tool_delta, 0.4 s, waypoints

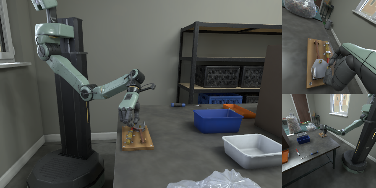R -33 331 779, 12 99 -9, -46 -2 -89, 5, tips 22 39 128, 24 74 130, 8 52 89, -13 49 79. Base. Camera 361, 0 22 98, 100 -1 0

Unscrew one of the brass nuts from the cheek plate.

R500500500500500496496t500505500i500495500m500500500r500500500
